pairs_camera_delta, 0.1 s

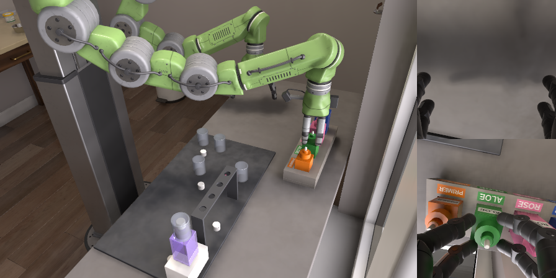R 292 -7 994, 6 80 59, 28 -59 76, 24, tips 18 -19 146, 18 20 147, -18 20 146, -18 -19 147. L 164 -164 1273, 4 89 45, 98 5 -17, 126, tips 18 74 147, 18 -74 147, -18 -74 147, -18 74 147. Base. Camera 1453, -6 -80 -59

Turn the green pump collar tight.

R: position x=-3 y=-18 z=-14 rotation rx=-0.2 ry=+0.2 rz=-0.3 grip=-1 thumb thumb_x=+0 thumb_y=+1 thumb_z=+0 index index_x=+0 index_y=-1 index_z=+0 middle middle_x=+0 middle_y=+0 middle_z=+0 ring ring_x=+0 ring_y=+0 ring_z=+0 | L: position x=+0 y=+0 z=+0 | base forward=+0 left=+0 turn_left=+0.0
